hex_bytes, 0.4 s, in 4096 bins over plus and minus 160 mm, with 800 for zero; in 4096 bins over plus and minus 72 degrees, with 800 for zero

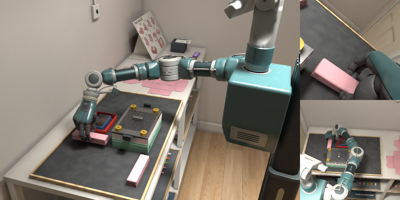R -231 685 960, 1 100 0, -27 0 -96, 31, tips 15 24 124, 24 70 125, 6 70 125, -9 41 58, -21 41 53. Base. Camera 743, 1 48 88, 100 -2 0

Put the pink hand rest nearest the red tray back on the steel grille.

7FF80877D800800800D558008008008008008008008008007F480F7E57FB8107E2800800800
